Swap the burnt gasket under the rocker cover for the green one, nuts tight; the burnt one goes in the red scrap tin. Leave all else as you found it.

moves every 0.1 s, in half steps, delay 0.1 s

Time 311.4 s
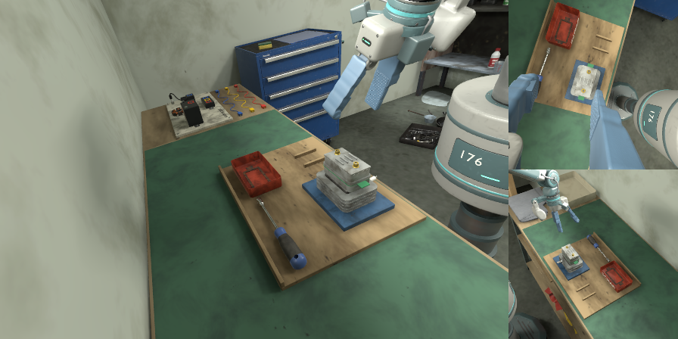C535 R547554365487594531593500538080e626442382

done
